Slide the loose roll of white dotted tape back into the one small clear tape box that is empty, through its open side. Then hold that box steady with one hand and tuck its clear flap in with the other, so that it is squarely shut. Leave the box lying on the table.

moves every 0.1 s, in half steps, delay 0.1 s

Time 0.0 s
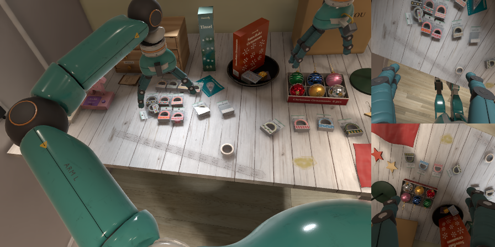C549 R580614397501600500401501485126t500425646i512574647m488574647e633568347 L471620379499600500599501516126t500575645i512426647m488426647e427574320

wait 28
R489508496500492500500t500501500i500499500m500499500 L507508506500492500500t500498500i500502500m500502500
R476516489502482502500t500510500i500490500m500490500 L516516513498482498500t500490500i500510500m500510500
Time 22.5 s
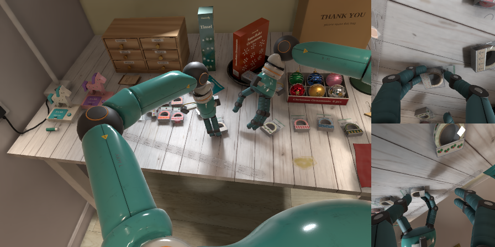C549 R529657386448576462537481409087t500447646i512552647m488551646e615610359 L503670388518598500498500600039t500530646i512479645m488469647e443597334

R516476503 L498484500t500512500i500483501m500489500
R516474503 L496480499t500519500i500476501m500482500
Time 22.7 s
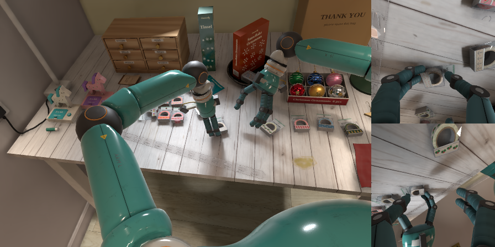C549 R531654386448576462537481409091t500445646i512554646m488553646e616608359 L502669388518598500498500600044t500532646i512476646m488467647e442596334

R516476503 L492474498t500519500i500475501m500482500
R516476503 L484460497i500483500m500488499
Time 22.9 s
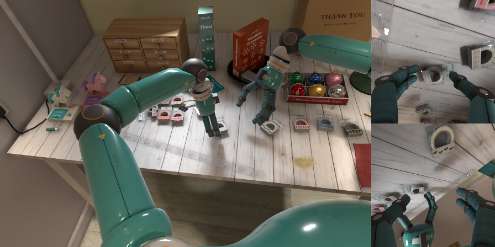C549 R533651387447576462537481409091t500445646i512554646m488554646e618606358 L501665388518598500498500600075t500547646i512457647m488454648e441595334

R516476503 L475448493
R511478504 L467436491502502500500
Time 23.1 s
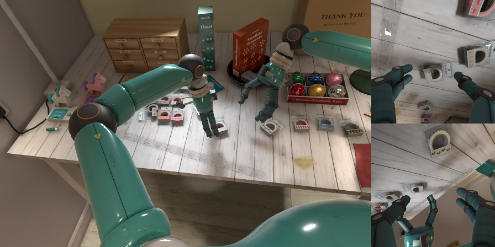C549 R534649387447576462537481409091t500445646i512554646m488554646e619605358 L499660387518598500498500600086t500552646i512450647m488449647e439592332

R510484502 L463432490
R506492501 L467442493
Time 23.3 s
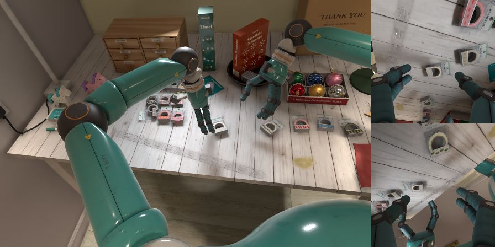C549 R535647388448576462537481409091t500445646i512554646m488554646e619604358 L496654387518598501499499600087t500552646i512449647m488448647e437590331

L475456495
L488476498
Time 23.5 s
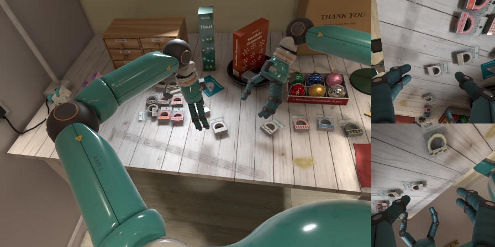C549 R536646388448576462537481409091t500445646i512554646m488554646e620604358 L492648386518598501498499600087t500553646i512449647m488448647e434586328

L496492499
hold
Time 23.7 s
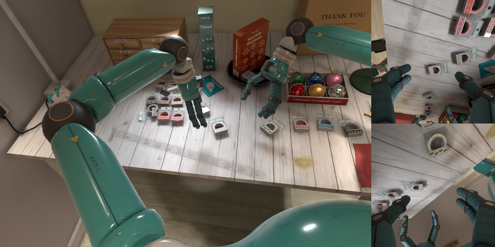C549 R536646388448576462537481409091t500445646i512554646m488554646e620604358 L492646386518598501498499600087t500553646i512449647m488448647e433585328

hold
hold
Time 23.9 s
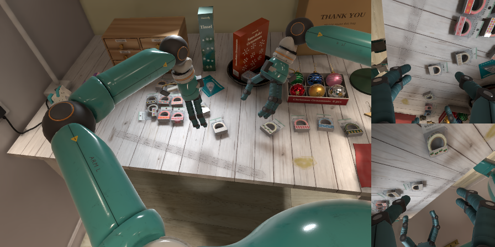C549 R536646388448576462537481409091t500445646i512554646m488554646e619604358 L492647386518598501499499600087t500553646i512449647m488448647e433585328

hold
hold
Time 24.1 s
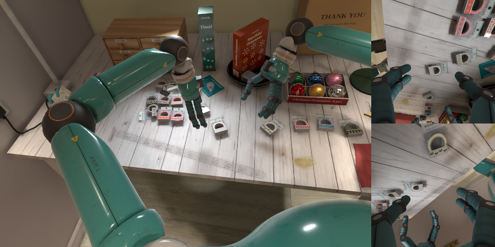C549 R536646388448576462537481409091t500445646i512554646m488554646e619604358 L492647386518598501499499600087t500553646i512449647m488448647e433585328

hold
hold
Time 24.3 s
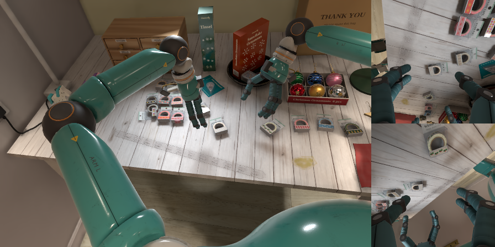C549 R536646388448576462537481409091t500445646i512554646m488554646e619604358 L492647386518598501499499600087t500553646i512449647m488448647e433585328

hold
hold
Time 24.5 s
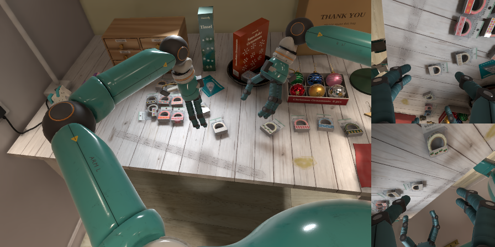C549 R536646388448576462537481409091t500445646i512554646m488554646e619604358 L492647386518598501499499600087t500553646i512449647m488448647e433585328

done
